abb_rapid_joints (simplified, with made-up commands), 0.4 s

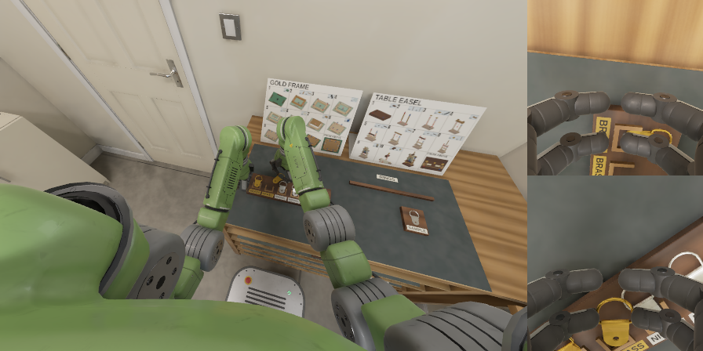R joints -27 15 57 34 129 135 -78, 539 40 875, -1 -1 -100, -57 -82 1, 11, tips 18 -16 129, 18 10 127, -18 20 131, -18 -21 131. L joints -1 -28 80 63 115 153 -59, 452 195 882, 1 0 -100, 100 9 1, 7, tips 18 12 131, 18 -12 131, -18 -12 131, -18 12 131. Torso joints 672. Base. Camera 102 19 1506, 54 14 -83, 25 -97 0
T_ROB_R: MoveAbsJ [-27.5,14.7,57.4,34.0,129.2,135.3,-78.1], v10, fine, tool0;
T_ROB_R: g_MoveTo 10.7;
T_ROB_R: Set_thumb [18.4,-16.2,128.9];
T_ROB_R: Set_index [18.4,10.5,127.4];
T_ROB_R: Set_middle [-18.4,20.1,130.8];
T_ROB_R: Set_ring [-18.4,-21.1,130.8];
T_ROB_L: MoveAbsJ [-0.7,-28.0,80.5,63.1,115.2,153.3,-58.9], v10, fine, tool0;
T_ROB_L: g_MoveTo 7.5;
T_ROB_L: Set_thumb [18.4,11.6,130.7];
T_ROB_L: Set_index [18.4,-11.8,130.6];
T_ROB_L: Set_middle [-18.4,-12.3,130.7];
T_ROB_L: Set_ring [-18.4,12.2,131.0];
Set_torso [671.7];
Set_base [0.0,0.0,0.0];

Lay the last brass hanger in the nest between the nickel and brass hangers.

T_ROB_R: MoveAbsJ [-31.2,25.6,50.5,25.7,134.6,126.8,-100.4], v150, fine, tool0;
T_ROB_R: g_MoveTo 9.8;
T_ROB_R: Set_thumb [18.4,-16.2,127.9];
T_ROB_R: Set_index [18.4,10.1,127.5];
T_ROB_R: Set_middle [-18.4,11.1,126.8];
T_ROB_R: Set_ring [-18.4,-12.1,126.8];
T_ROB_L: MoveAbsJ [0.1,-29.8,82.0,63.0,114.5,154.2,-59.9], v30, fine, tool0;
T_ROB_L: g_MoveTo 7.2;
T_ROB_L: Set_thumb [18.4,11.7,130.0];
T_ROB_L: Set_index [18.4,-11.7,131.0];
T_ROB_L: Set_middle [-18.4,-11.9,131.4];
T_ROB_L: Set_ring [-18.4,12.0,130.8];
Set_base [0.0,-0.1,0.0];
